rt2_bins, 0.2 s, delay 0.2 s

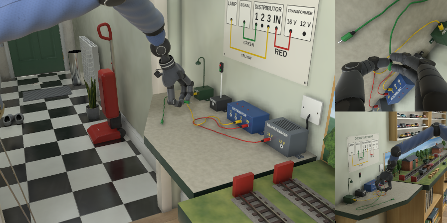R 885 61 75, 37 13 -92, 68 63 37, 1, tips 0 -15 159, 15 6 160, -15 11 161. Base. Camera 561 -1211 577, 18 91 -38, 98 -21 -2

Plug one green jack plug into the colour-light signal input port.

0 139 134 126 112 130 165 255 128 130 127 128 127 127 128 127 127 128 128 128
